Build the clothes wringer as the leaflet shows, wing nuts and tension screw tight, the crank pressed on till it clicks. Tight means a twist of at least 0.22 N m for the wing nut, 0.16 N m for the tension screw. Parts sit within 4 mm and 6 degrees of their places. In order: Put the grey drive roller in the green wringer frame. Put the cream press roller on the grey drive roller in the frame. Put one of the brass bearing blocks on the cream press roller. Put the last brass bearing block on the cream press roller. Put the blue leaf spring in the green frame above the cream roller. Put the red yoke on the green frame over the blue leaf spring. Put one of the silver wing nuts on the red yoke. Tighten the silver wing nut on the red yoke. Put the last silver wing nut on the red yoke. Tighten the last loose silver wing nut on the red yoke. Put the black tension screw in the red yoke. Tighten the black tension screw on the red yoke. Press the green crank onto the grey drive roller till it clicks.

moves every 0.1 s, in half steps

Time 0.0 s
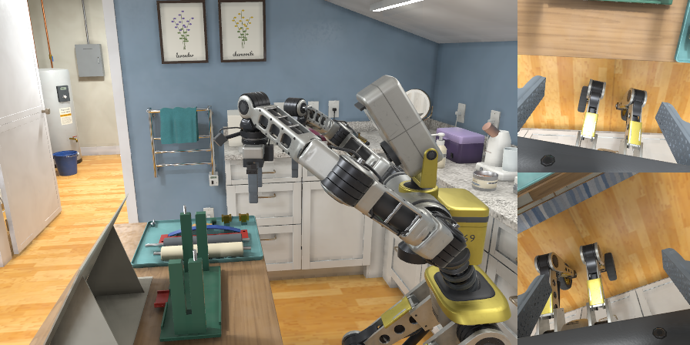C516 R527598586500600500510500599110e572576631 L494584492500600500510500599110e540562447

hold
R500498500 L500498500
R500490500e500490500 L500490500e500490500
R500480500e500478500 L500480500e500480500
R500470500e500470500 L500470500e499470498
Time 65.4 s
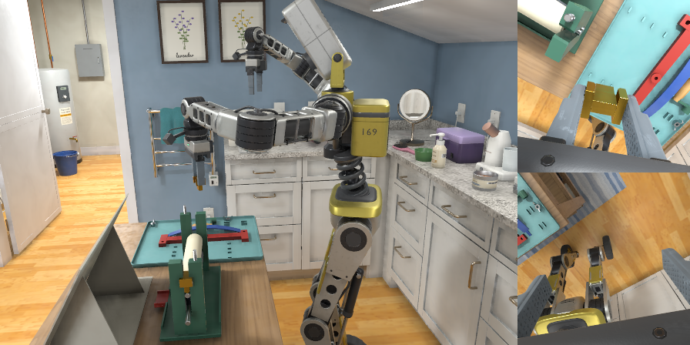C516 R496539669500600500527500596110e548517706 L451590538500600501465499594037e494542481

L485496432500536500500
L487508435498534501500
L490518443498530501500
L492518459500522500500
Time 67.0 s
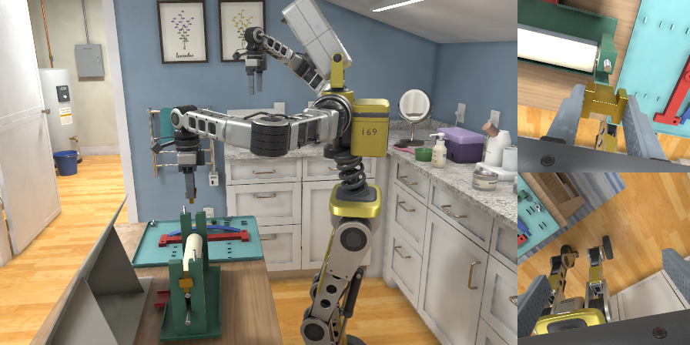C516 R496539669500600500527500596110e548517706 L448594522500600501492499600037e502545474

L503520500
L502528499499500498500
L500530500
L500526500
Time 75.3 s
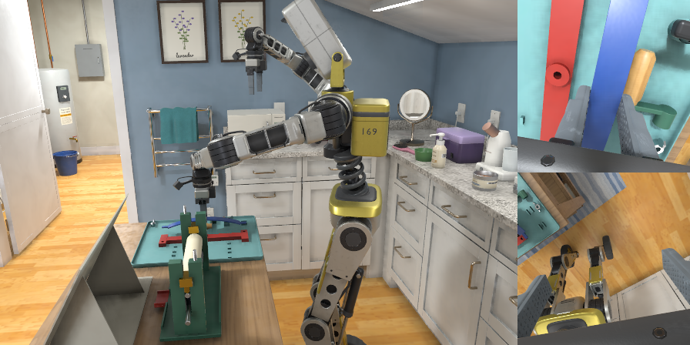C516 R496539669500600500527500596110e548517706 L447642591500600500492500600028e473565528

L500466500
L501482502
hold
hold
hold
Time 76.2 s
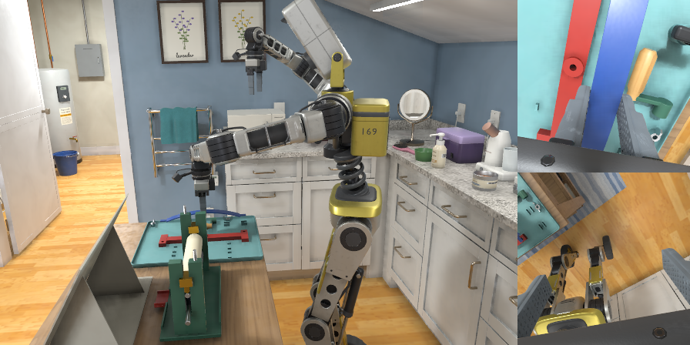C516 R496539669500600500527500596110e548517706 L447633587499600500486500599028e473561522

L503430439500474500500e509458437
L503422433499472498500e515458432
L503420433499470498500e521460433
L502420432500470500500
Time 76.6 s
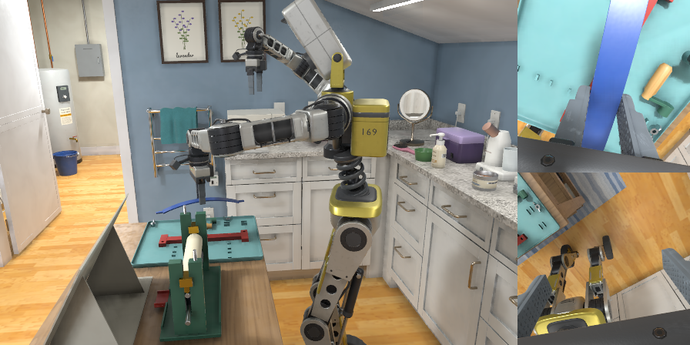C516 R496539669500600500527500596110e548517706 L447617573500600500465500594028e476551507

L502420432500472500500
L504420430499470498500
L504420430499470498500
L503424429500468500500
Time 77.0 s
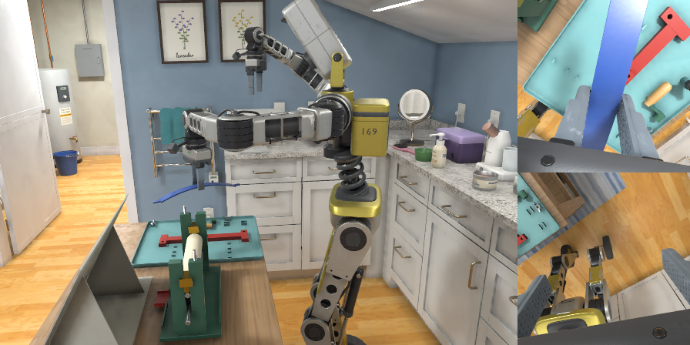C516 R496539669500600500527500596110e548517706 L448599557500600500445500583028e483545494

L504434423500466500500
L503444419500466500500
L503458419499466498500
L503468419499464498500
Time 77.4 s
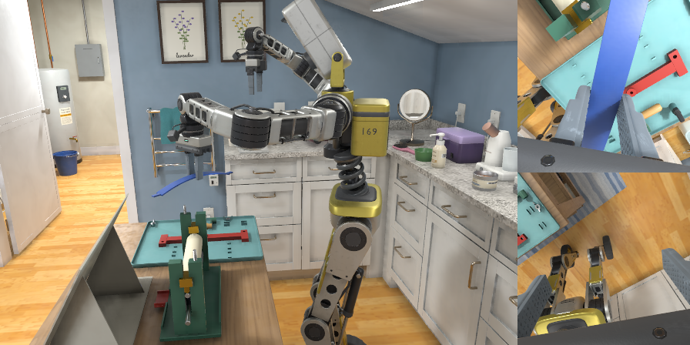C516 R496539669500600500527500596110e548517706 L449587540500600500425500566028e492542483

L504482418500464500500
L504492418500464500500
L503500419500464500500
L503508419500464500500
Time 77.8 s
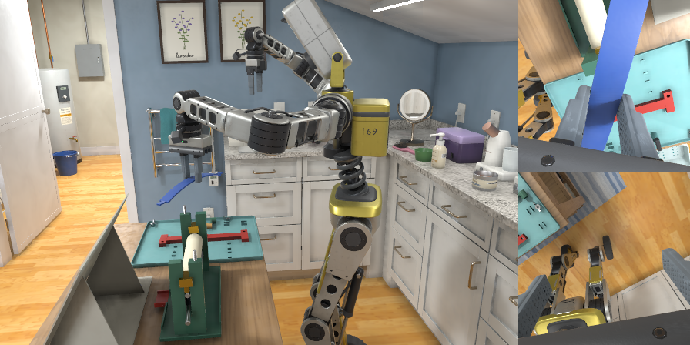C516 R496539669500600500527500596110e548517706 L450585522500600501409500542028e503543474

L503518419500466500500
L502524417500466500500
L504526418499464498500
L506526419499464498500
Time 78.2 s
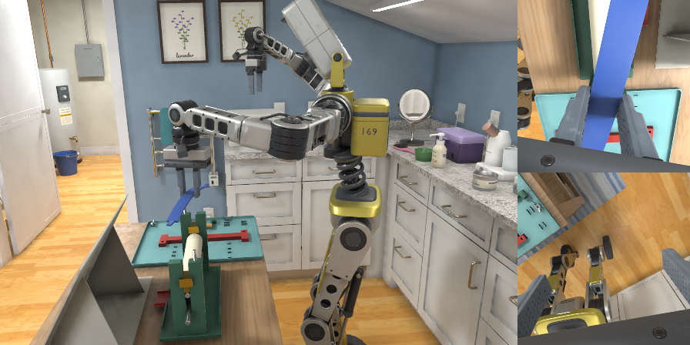C516 R496539669500600500527500596110e548517706 L451590503500600501401500516028e513545468

L502524424498468501500
L502520434498472501500
L503514453500480500500
L502508472500488500500
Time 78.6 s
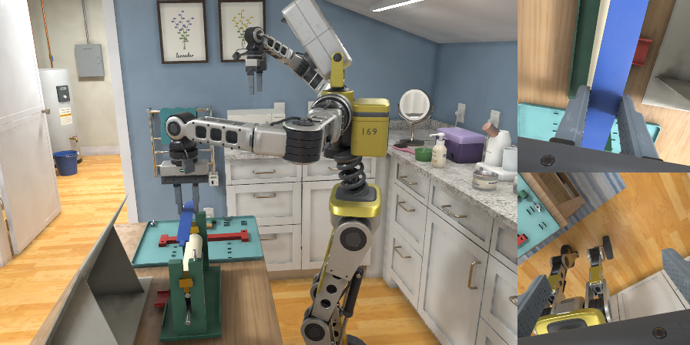C516 R496539668500600500527500596110e548517706 L451595489500600501400500495028e519546466

L501502487
hold
hold
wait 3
L500498503
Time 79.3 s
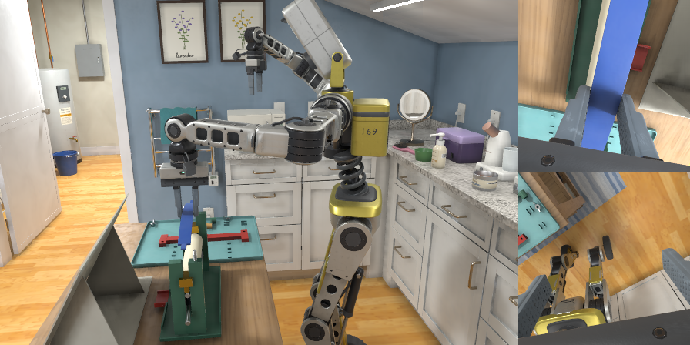C516 R496539669500600500527500596110e548517706 L451595487500600500400500493028e520546465

L500498503500498500500
hold
hold
L500508500
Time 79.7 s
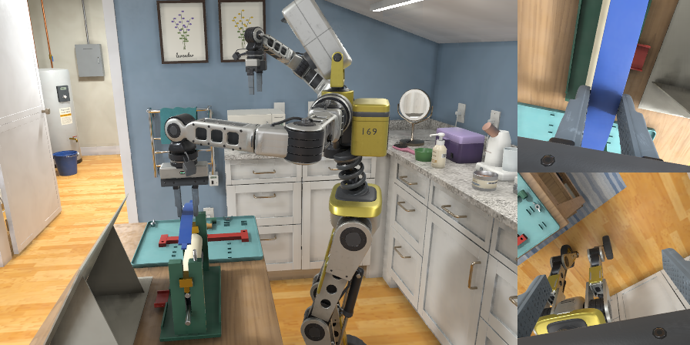C516 R496539669500600500527500596110e548517706 L451596488500600500400500492028e520546465

L500518500
L500526500
L500528500
L500524500
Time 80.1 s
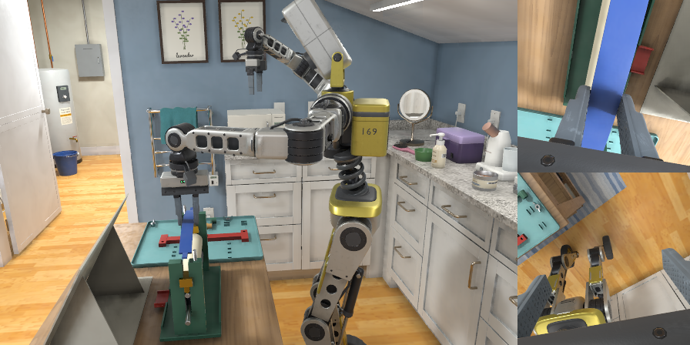C516 R496539669500600500527500596110e548517706 L451602488500600500400500492028e520547465

L500518500
L501516502
L501516502
L500522500
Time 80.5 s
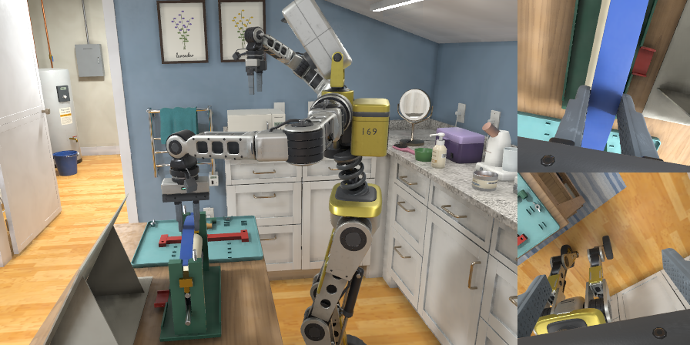C516 R496539669500600500527500596110e548517706 L451606488500600500400500492028e520547465

L499528498
L500526500
L500520500
L500514500
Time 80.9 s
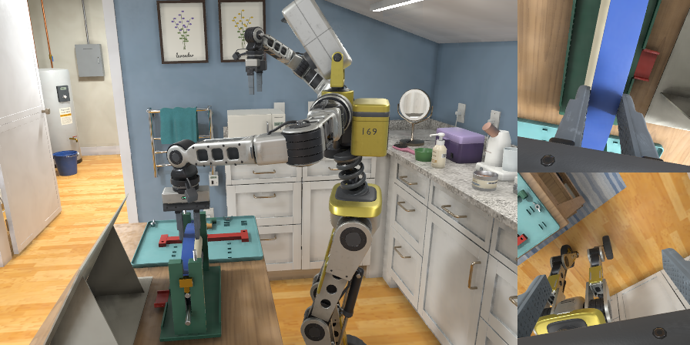C516 R496539669500600500527500596110e548517706 L451611488500600500400500492028e519547466

L500508500
L500504500
hold
hold
L500504500500500500514
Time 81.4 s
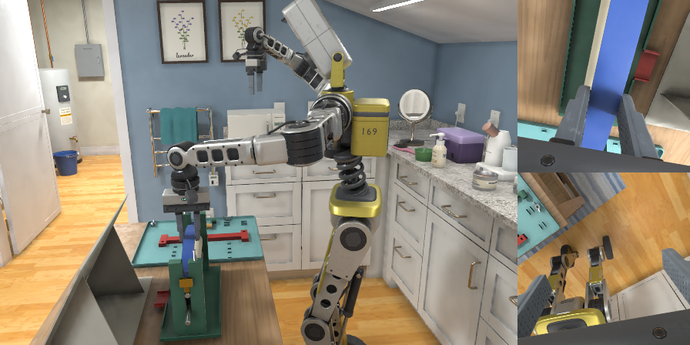C516 R496539669500600500527500596110e548517706 L451612488500600500400500492028e519547466

L500504500500500500512
hold
hold
L500490500
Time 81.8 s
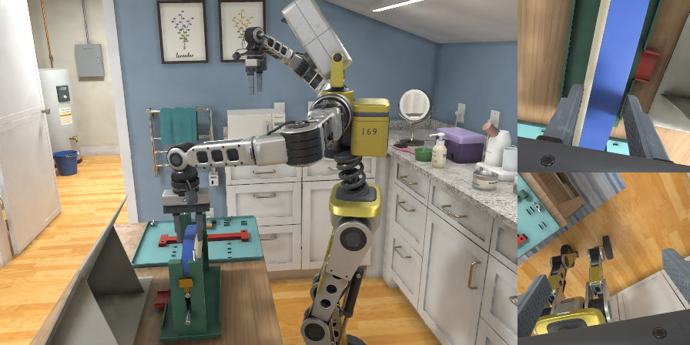C516 R496539669500600500527500596110e548517706 L451612488500600500400500492040e519547466

L500476500
L501454504500498500504
L500432517500492500500
L499432536500482500500
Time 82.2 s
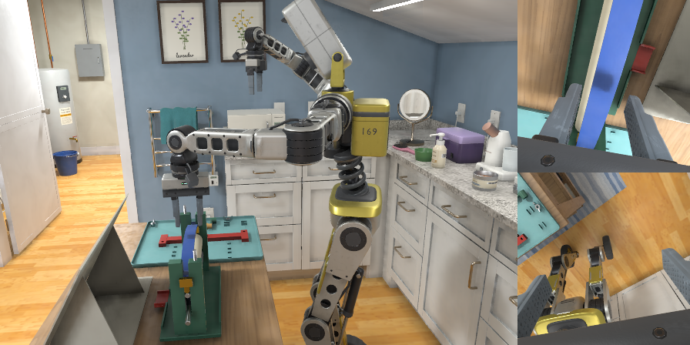C516 R496539669500600500527500596110e548517706 L451601490500600500401500487044e519547466

L497454557500472500500
L496472570500466500500
L499480573500464500500
L499484573502464499505
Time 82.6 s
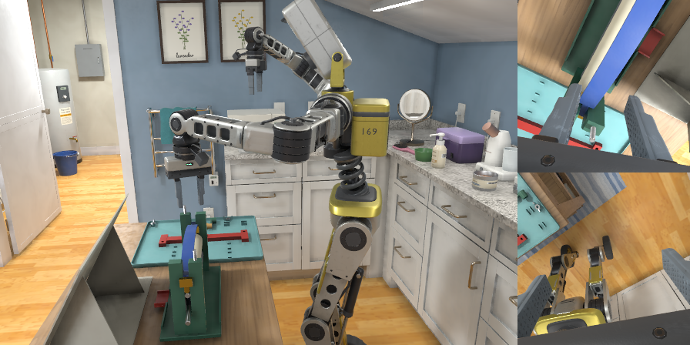C516 R496539669500600500527500596110e548517706 L450594505500600500407500462044e513546468

L496484572502464499500
L496488572500464500500
L497494571500464500500
L497502571500464500503
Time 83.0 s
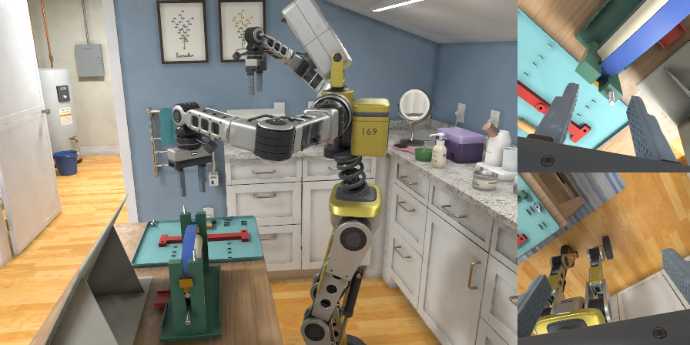C516 R496539669500600500527500596110e548517706 L450592521500600500421500438052e504546473

Re500500500 L497510571500464500500e460494529
L497520571500464500500
L496528572500464500500
L499538573500464500500
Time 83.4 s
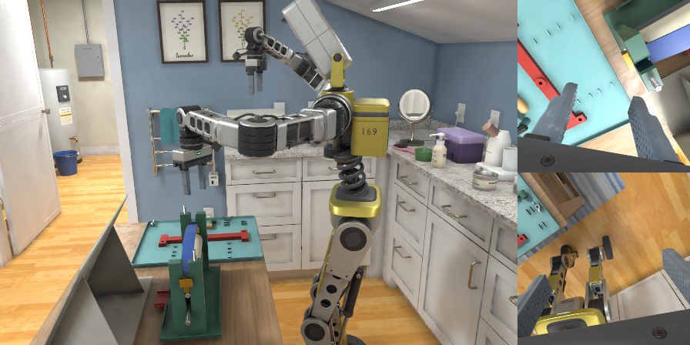C516 R496539669500600500527500596110e548517706 L449597538500600500441500419052e495546480

L497548571501464502500
L497558571501464502505
L497566571500464500500
L496572570502466499497
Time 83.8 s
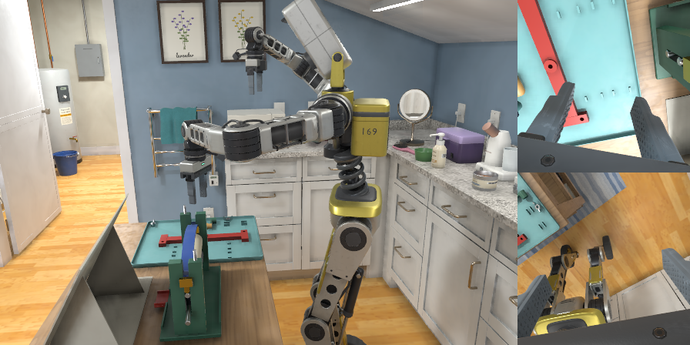C516 R496539669500600500527500596110e548517706 L448611554500600500465500406057e486551490

L496576570503466500500
L498578568501464502500
L498578568500464500500e470532564
L498572566500468500500
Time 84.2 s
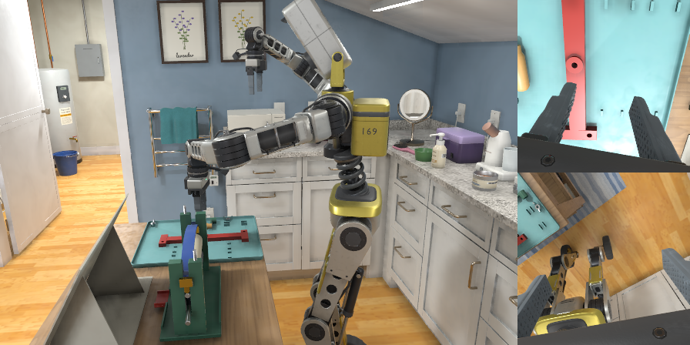C516 R496539669500600500527500596110e548517706 L448628569501600500492500400054e479558503

L496564560500472503500
L499552546501478502500
L500534530501486502500
L499516516500492500500
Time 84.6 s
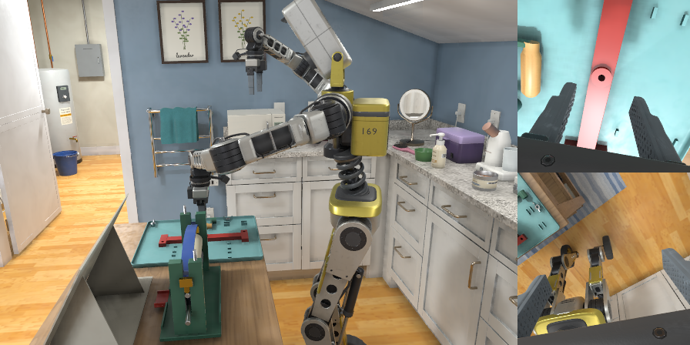C516 R496539669500600500527500596110e548517706 L447638578500600500507500400054e476565513

hold
L500500500
hold
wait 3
L499500498
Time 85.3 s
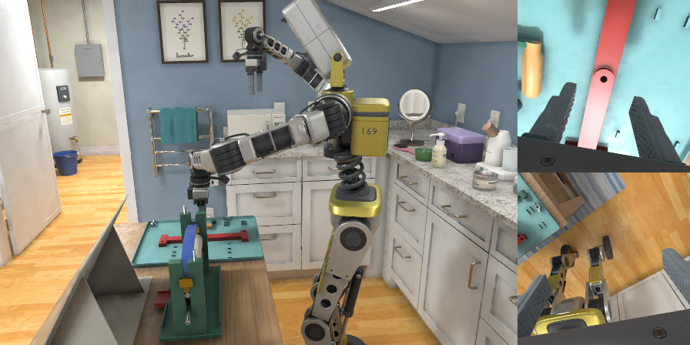C516 R496539669500600500527500596110e548517706 L447638578500600500507500400054e476565514

hold
hold
hold
L500514500500498500495
L501532502500498500490
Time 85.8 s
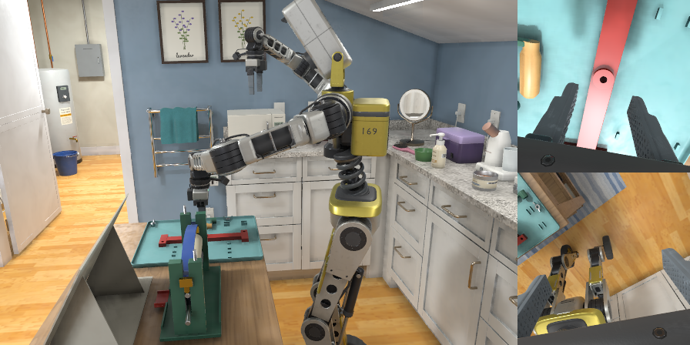C516 R496539669500600500527500596110e548517706 L447640578500600500508500400044e476566514

L501548502
L501556502
L501550502
L500540500
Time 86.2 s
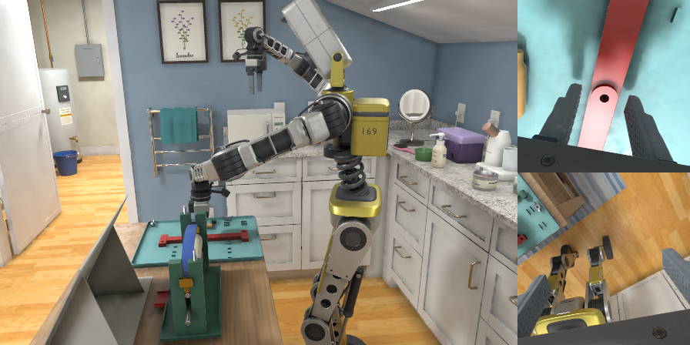C516 R496539669500600500527500596110e548517706 L447651578500600500508500400044e477571517

L500528500
L500516500
L500508500
hold
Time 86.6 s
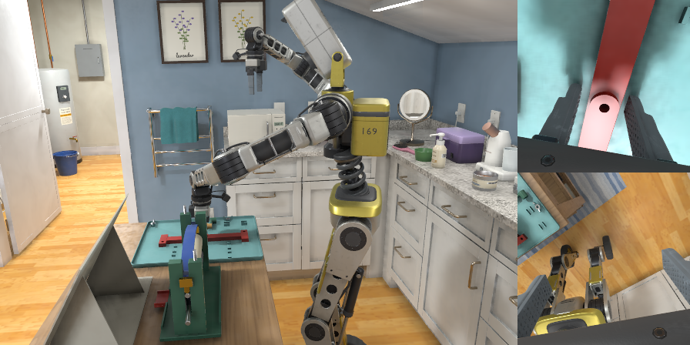C516 R496539669500600500527500596110e548517706 L447655578500600500508500400044e477573518

L500500500
L500500500500500500460
L500500500500500500460
L500500500500500500465
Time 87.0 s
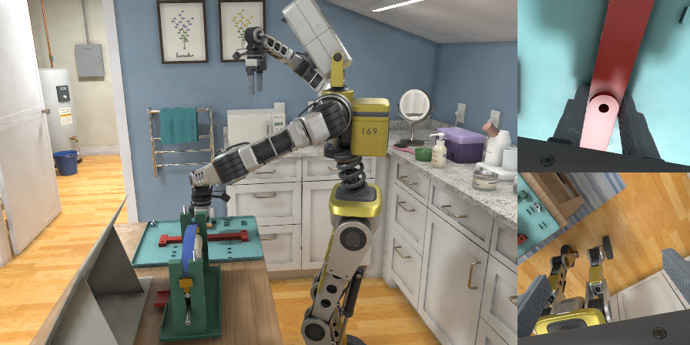C516 R496539669500600500527500596110e548517706 L447655578500600500508500400030e477573518

hold
L500498500
L500488500
L500472500
L498448501
L500432500
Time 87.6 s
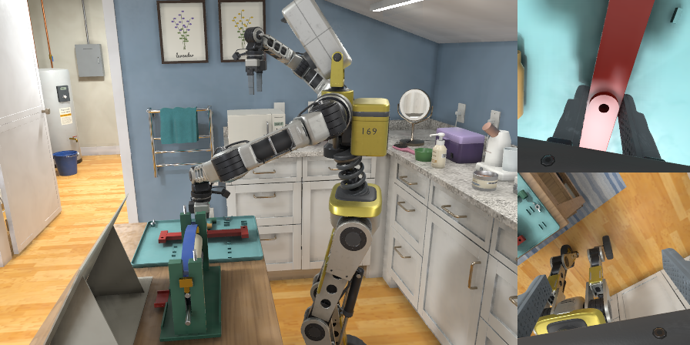C516 R496539669500600500527500596110e548517706 L448649578500600500508500400030e477571517

L500438500
L500458500
L500478500
hold
